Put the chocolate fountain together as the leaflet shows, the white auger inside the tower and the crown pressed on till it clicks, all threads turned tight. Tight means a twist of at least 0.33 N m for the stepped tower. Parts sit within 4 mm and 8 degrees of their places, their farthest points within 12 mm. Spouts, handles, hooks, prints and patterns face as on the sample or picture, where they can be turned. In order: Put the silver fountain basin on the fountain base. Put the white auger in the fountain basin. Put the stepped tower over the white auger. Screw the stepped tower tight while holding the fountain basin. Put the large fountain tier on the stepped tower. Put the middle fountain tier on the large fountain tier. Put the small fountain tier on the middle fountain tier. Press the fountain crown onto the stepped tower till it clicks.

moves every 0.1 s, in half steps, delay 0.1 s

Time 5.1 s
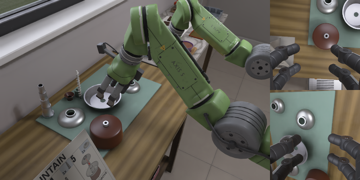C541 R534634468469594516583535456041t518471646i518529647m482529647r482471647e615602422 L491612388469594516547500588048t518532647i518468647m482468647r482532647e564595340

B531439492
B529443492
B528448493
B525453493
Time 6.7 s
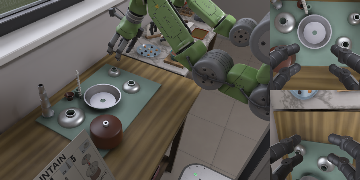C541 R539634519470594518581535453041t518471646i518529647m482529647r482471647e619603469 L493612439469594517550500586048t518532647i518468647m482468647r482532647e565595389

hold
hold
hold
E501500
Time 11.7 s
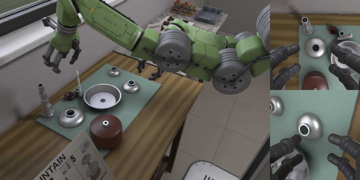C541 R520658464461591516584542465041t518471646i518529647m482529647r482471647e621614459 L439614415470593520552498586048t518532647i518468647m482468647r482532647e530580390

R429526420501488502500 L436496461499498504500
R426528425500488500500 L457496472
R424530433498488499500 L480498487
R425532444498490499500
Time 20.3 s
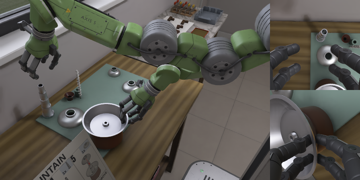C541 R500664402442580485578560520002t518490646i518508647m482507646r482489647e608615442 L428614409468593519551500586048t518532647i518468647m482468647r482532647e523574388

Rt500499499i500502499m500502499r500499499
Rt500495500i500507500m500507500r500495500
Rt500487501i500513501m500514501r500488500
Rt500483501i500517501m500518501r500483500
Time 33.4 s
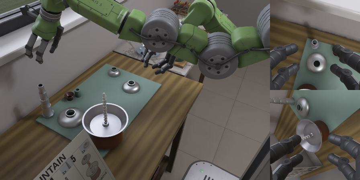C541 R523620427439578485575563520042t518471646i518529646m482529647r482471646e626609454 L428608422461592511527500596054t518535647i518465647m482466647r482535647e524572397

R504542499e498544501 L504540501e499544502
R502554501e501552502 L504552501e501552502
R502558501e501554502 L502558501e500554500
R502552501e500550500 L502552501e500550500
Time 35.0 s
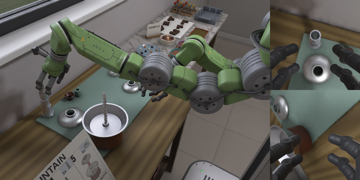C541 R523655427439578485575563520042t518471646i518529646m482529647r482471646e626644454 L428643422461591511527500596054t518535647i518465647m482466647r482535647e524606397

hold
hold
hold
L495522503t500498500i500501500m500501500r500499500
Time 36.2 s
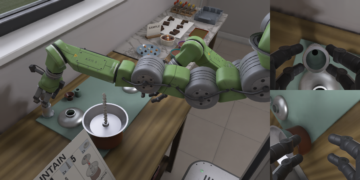C541 R523655427439578485575563520042t518471646i518529646m482529647r482471646e626644454 L419664424461591511527500596031t518522647i518475647m482476647r482525647e518608399

Lt500494500i500505500m500506500r500495500
Lt500494500i500505500m500506500r500495500
Lt500493500i500505500m500506500r500495500
Lt500496500i500505500m500506500r500495500
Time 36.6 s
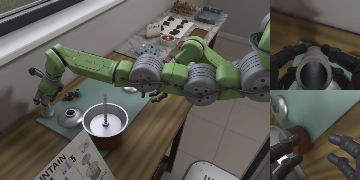C541 R523655427439578485575563520042t518471646i518529646m482529647r482471646e626644454 L418666425460591511527500596018t518515647i518481647m482483647r482519647e518608399

Lt500499499i500506500m500501499r500495500
L504498499i500501500m500500499r500495500
Lr500495500
Lt500493498i500507497m500508498r500496498
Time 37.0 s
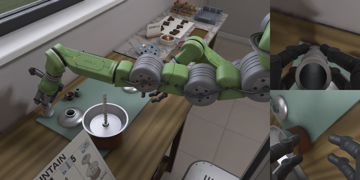C541 R523655427439578485575563520042t518471646i518529646m482529647r482471646e626644454 L418666425460591511527500596016t519515647i518483647m482483647r482515647e518608399

Lt500488496i500516494m500516494r500490495
Lt500488495i500518493m500518493r500488494
Li500516494
Lr500487495
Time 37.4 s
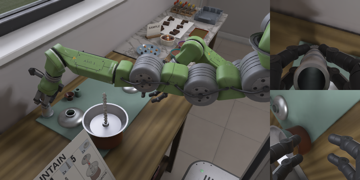C541 R523655427439578485575563520042t518471646i518529646m482529647r482471646e626644454 L418666424460591511527501596011t519512647i518485646m482485647r482514646e518607399

L504496501t499490496i500514494
L504486501
L504474501
L504466501
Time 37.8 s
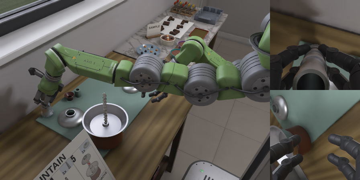C541 R523655427439578485575563520042t518471646i518529646m482529647r482471646e626644454 L418665425460591511527500596011t519512647i518485646m482485647r482514646e518607399

L504466501
L506476498t500489495i500516494m500518492r500484493
L506488498t500488495i500518493m500520491r500482492
Lt500486494i500519492m500522490r500480491
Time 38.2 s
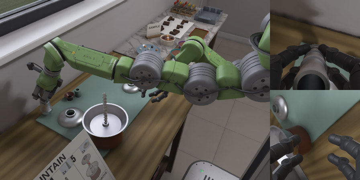C541 R523655427439578485575563520042t518471646i518529646m482529647r482471646e626644454 L418660425460591511527500596010t519512646i518485646m482485647r482514646e518605399

hold
Lt499487494
R504492499 L504490501
R504480499e498482501 L506478500e498482501
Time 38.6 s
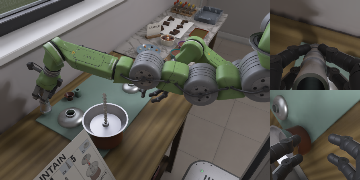C541 R523655427439578485575563520042t518471646i518529646m482529647r482471646e626644454 L418660425460591511527500596009t519511646i518486646m482486647r482514646e518604399

R502466501e498466501 L506464500e498468501
R502454501e498454501 L506452500e498454501
R504446501e496450501 L506446498e496448501
R504440499e496446499 L504438499e496442501
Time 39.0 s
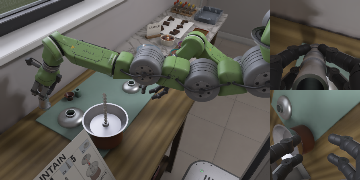C541 R523648427439578485575563520042t518471646i518529646m482529647r482471646e626635454 L418652425460591511527500596009t519511646i518486646m482486647r482514646e518596399

R502444501e496448499 L504442499e496444501
R502448501e496452499 L506446500e498448501
R502452501e498454501 L506450500e498452501
R504454501e498454501 L506452500e498452501
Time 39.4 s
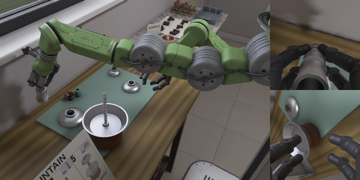C541 R522636427439578485575563520042t518471646i518529646m482529647r482471646e625625454 L417641425460591511527500596009t519511646i518486646m482486647r482514646e518586399

R504452501e498454501 L506452500e498450501
R504450501e498452501 L506448500e498450501
R504452499e498452501 L506450500e496450501
R504454499e498454501 L506452500e496450501
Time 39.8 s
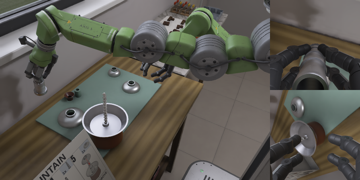C541 R523627427439578485575563520042t518471646i518529646m482529647r482471646e626615454 L418631425460591511527500596009t519511646i518486646m482486647r482514646e518576399

R502454501e496454501 L506452498e496452501
R502454501e498456501 L504452499e496454501
R502462501e500460500 L504462501e498460501
R504476501e502470501 L506474500e498468501
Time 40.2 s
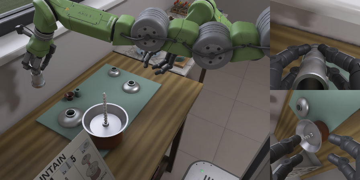C541 R522617427439578485575563520042t518471646i518529646m482529647r482471646e626606454 L417622425460591511527500596009t519511646i518486646m482486647r482514646e518567399

Lt499488495i501519492m501522490r501480490e500482500
hold
hold
hold
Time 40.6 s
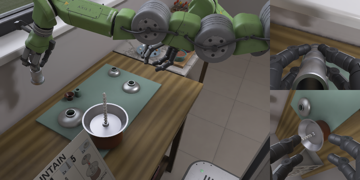C541 R523616427439578485575563520042t518471646i518529646m482529647r482471646e626604454 L418621425460591511527500596010t519511646i518486646m482486647r482514646e518565399

hold
L525488491
L547482483499502498500
L571474473497502497500
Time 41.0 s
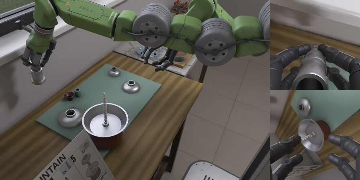C541 R522616427439578485575563520042t518471646i518529646m482529647r482471646e626604454 L421619423461591511527500596010t519511646i518486646m482486647r482514646e521570398

L586466465497502497500e557548481
L597464460497502497500e562548477
L599466461497502495500i501518492m501522489r501479489e558538478
Re498500501 L597466462497504495500e560522478
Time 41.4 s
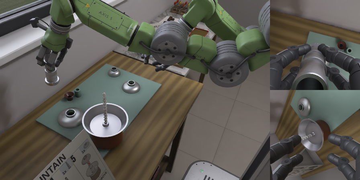C541 R523616427439578485575563520042t518471646i518529646m482529647r482471646e626604454 L439613415462592510529502596010t519511646i518486646m482486647r482514646e535580393

L597466462498504494500e558516478
Re498502501 L597466462498502494500e560508478
Re498504501 L597468462497502495500e561506480
L599470461497502495500e557512481
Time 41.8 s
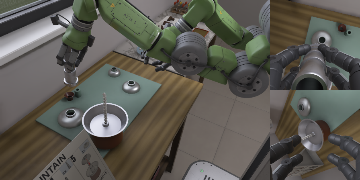C541 R523616427439578485575563520042t518471646i518529646m482529647r482471646e626605454 L459606407464593509531503595010t519511646i518486646m482486647r482514646e549583388

Re496504499 L600476463498502492500e553522482
L596484464498502492500i501518492m501522489r501479489
L588490466497504495500i501518492m501522489r501479489
L567504474497504495500i501518492m501522489r501479489
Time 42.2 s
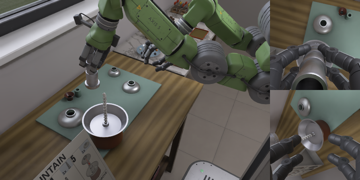C541 R523616427439578485575563520042t518471646i518529646m482529647r482471646e626605454 L478603400467594508532503595010t519511646i518486646m482486647r482514646e561588385

L543516484i501518492m501522489r501479489
L521516494i501518493m501522489r501479489
hold
Li501518493m501522489r501479489
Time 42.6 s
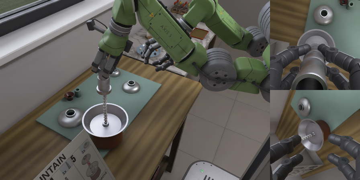C541 R523616427439578485575563520042t518471646i518529646m482529647r482471646e625605454 L483606398469595508533503594010t519511646i518486646m482486647r482514646e565592384

L504496501i501518492m501522489r501479489
Li501518492m501522489r501479489
Li501518493m501522489r501479490
Li501518493m501522489r501479489
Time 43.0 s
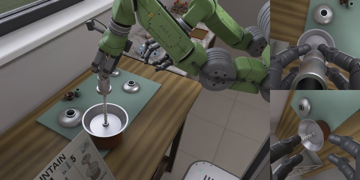C541 R523616427439578485575563520042t518471646i518529646m482529647r482471646e626605454 L483606398469595508533503594010t519511646i518486646m482486647r482514646e565591384

Lt499489495i501518493m501522489r501479489
L502506499i501518493m501522489r501479490
L502518499i501518493m501522489r501479490
L502530499498500501500i501518493m501522489r501479489
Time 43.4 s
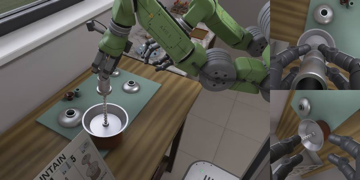C541 R523616427439578485575563520042t518471646i518529646m482529647r482471646e626605454 L483607397469595508533503594010t519511646i518486646m482486647r482514646e565593384

L502538501i502518493m501522489r501479489
L502548501i502518493m501522489r501479489
L504562499i502518493m501522489r501479489
L504576499t499489496i502518493m502523489r502479489
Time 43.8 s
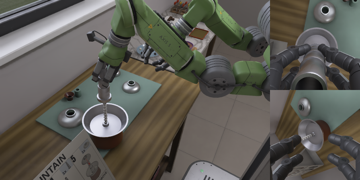C541 R523616427439578485575563520042t518471646i518529646m482529647r482471646e626605454 L483618397469595507533504594010t519511646i518486646m482486647r482514646e567600383

L504584499i502518493m502523489r502479489
L504588501i502518493m502523489r502479489
L504588501500500500500i502518493m502522489r502479489
L502576501i502518493m502522489r502479489
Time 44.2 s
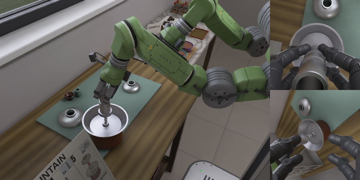C541 R523616427439578485575563520042t518471646i518529646m482529647r482471646e626605454 L483636397469595507533504594010t519512647i518486646m482486647r482514646e571610383

L504556501i502518493m502522489r502479489
L504536501i502518493m502522489r502479489
L504528501i502518492m502522489r502478489
L502518499i502518492m502522489r502478489
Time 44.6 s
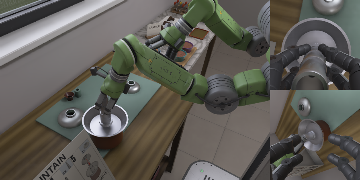C541 R523616427439578485575563520042t518471646i518529646m482529647r482471646e626605454 L483646397469595507533504594010t519512647i518486646m482486646r482513646e574614382

L504508499i502518492m502522489r502479489
Li502518492m502521489r502479489
Li502518492m502522489r502479489
Li502518492m502521489r502479489
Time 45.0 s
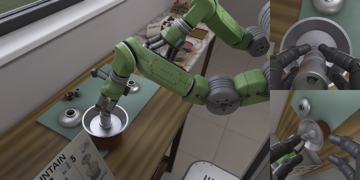C541 R523616427439578485575563520042t518471646i518529646m482529647r482471646e625605454 L483646397469595507533504594010t519512647i518486646m482487646r482514646e574614382

Lt499494498i501509497m501511496r501489496
Lt500499500i500500501m500500501r500499500
R502498499 Lt500501500i500499500m500499500r500501500
Lt500502500i500499500m500498500r500502500
